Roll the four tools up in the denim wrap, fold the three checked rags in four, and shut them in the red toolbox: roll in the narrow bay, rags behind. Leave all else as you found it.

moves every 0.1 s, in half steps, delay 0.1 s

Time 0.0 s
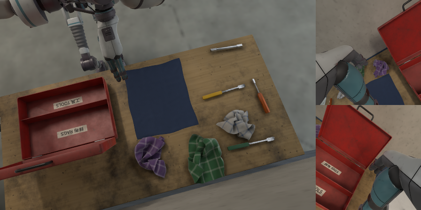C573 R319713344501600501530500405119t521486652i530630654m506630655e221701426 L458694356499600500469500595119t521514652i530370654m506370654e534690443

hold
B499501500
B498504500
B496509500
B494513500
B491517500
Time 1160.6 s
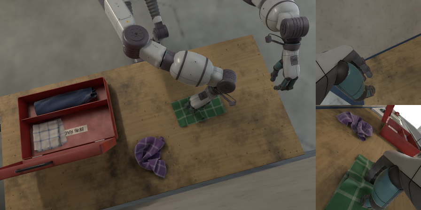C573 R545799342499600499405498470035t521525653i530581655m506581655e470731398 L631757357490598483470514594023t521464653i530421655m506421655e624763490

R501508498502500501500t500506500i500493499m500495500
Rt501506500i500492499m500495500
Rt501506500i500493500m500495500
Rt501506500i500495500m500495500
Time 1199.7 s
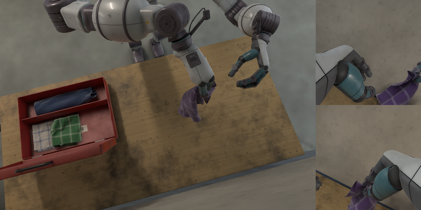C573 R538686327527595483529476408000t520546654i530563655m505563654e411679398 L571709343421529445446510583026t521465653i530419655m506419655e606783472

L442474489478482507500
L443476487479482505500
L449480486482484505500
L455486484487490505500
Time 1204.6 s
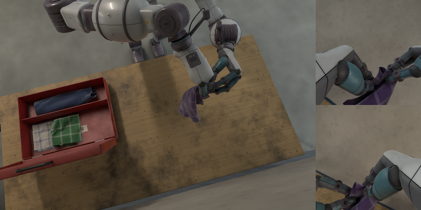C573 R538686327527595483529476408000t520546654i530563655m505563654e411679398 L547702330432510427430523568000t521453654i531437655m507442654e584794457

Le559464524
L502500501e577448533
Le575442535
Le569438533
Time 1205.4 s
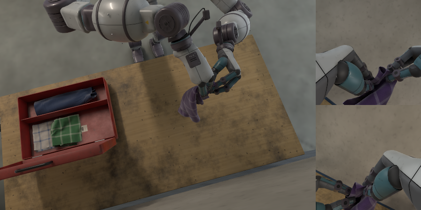C573 R538687327527595483529476408000t520546654i530563655m505563654e411679398 L547702330433510427430523568000t521453654i531437655m507442654e606776467

L499500502501502498500e545430526
Le541430526
Le536432525
Le530430520
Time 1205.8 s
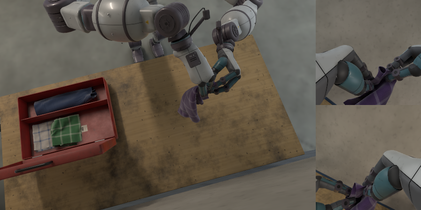C573 R538686327527595483529476408000t520546654i530563655m505563654e411679398 L547702330432510427430523568000t521453654i531437655m507442654e616759474

L500502500e527432521
Le524432519
Le521436519
Le516438516
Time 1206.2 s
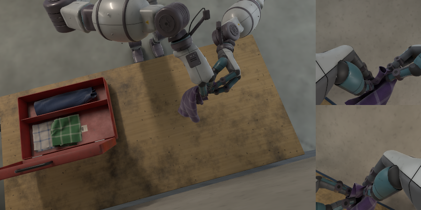C573 R538686327527595483529476408000t520546654i530563655m505563654e411679398 L547702330432510427430523568000t521453654i531437655m507442654e620749476

hold
hold
hold
hold
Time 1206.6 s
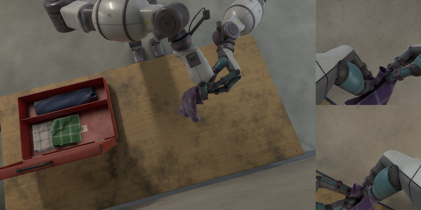C573 R538686327527595483529476408000t520546654i530563655m505563654e411679398 L547702330432510427430523568000t521453654i531437655m507442654e622741478

hold
hold
hold
hold
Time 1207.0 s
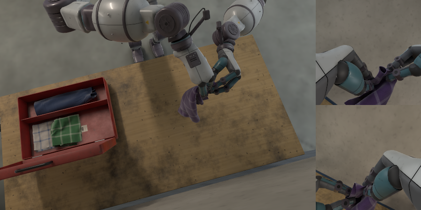C573 R538686327527595483529476408000t520546654i530563655m505563654e411679398 L547702330432510427430523568000t521453654i531437655m507442654e622741478

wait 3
Rt505534486i498478490m501491495
Rt504520492i499494497m501501498
Rt502497498i500512500m500513500
Rt501483500i499521501m501519500
Rt502480500i500522499m500516500
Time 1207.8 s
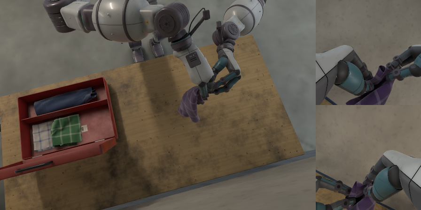C573 R538686327527595483529476408001t521547652i530568655m506570654e411679398 L547702330432510427430523568000t521453654i531437655m507442654e622741478

Rm500514500
Rt500495500i500506499m500507500
hold
hold
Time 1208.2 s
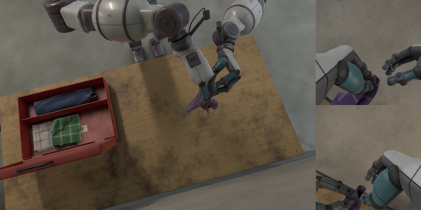C573 R538686327527595483529476408037t522529653i530587654m506586654e411679398 L547702330432510427430523568000t521453654i531437655m507442654e622741478

hold
hold
hold
hold
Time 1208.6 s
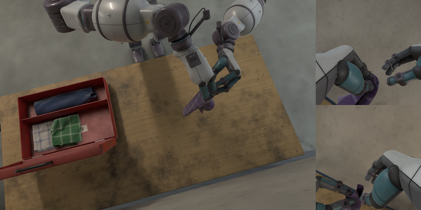C573 R538686327527595483529476408037t521529653i530587654m506587654e411679398 L547702330432510427430523568000t521453654i531437655m507442654e622741478

hold
hold
R496498499502500497500 L503500502503498499500
R492496497503498495500 L509498504507498497500e508474510
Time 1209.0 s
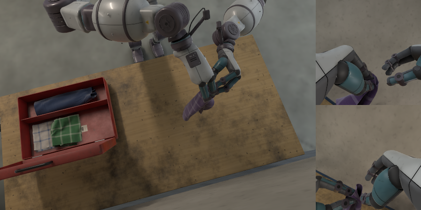C573 R538686327527595483529476408037t521530653i530587654m506587654e411679398 L547702330432510427430523568000t521453654i531437655m507442654e622741478

R483492493504498491500 L516496509512496496500e512454518
R475488490506498487500 L524494511516494494500
R467486487509496484500 L529490515521492490500
R466488486510496482500 L531490514525492488500
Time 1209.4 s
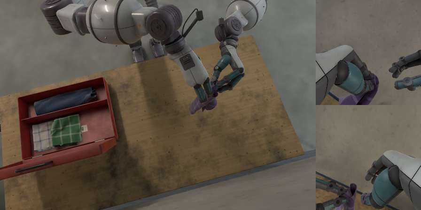C573 R535684326534593487529477407037t521530653i530587654m506587654e408681397 L551702332435518426429519567000t521453654i531437655m507442654e624734481

R469496486511498481500 L530484513525492488500
R472504488512498479500 L528482512526490487500
R478514490512500479500e460530494 L525478513523490484500
R478522490510502478500e457532495 L521474512522490482500
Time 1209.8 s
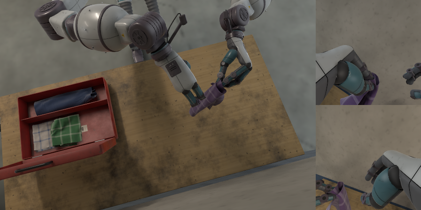C573 R529684323546588495528480406037t521530653i530587654m506587654e400687396 L557699335442536427426514566000t521453654i531437655m507442653e625722485

R481524492510502478500 L519472511522492482500e488440496
R481526492510500478500 L519470508522490482500e485438494
R481526492510500478500 L522472508522490482500
R483528493512502479500 L520474509522490482500
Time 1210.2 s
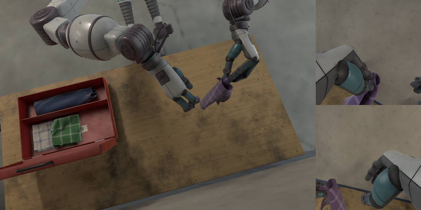C573 R526688322559581501524483404037t521530653i530587654m506587654e392694395 L561694337452554430423513563000t521453654i531437655m507442653e623710485

R481524492512502479500 L520470509522490482500
R485526494510502478500 L519472508522490482500
R489528495510502478500 L517474507521490483500
R498528499510502478500 L513474506521490483500
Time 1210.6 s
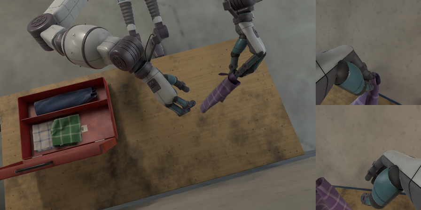C573 R523693321572569507520488403037t521530653i530587654m506587654e383705393 L566689340465571438421513560000t521453654i531437655m507442653e618699481

R507530500509502480500e482530497 L512476504521490483500
R517530504509502480500 L508474503522490482500
R520530506509502480500 L506474502524490483500e461460466
R523534509509502480500 L504476501523490484500e461474461
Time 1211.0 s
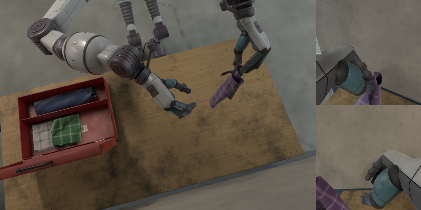C573 R525698321580559509518492402037t521530653i530587654m506587654e380709393 L569685341476582447419513557000t521453654i531437655m507442653e613691478

R524532507508502481500 L504478498523490484500e458472462
R527530507508502481500 L506478499523490484500
R526530508508502481500 L504476501523490484500
R523530509508502481500 L503476502523490484500
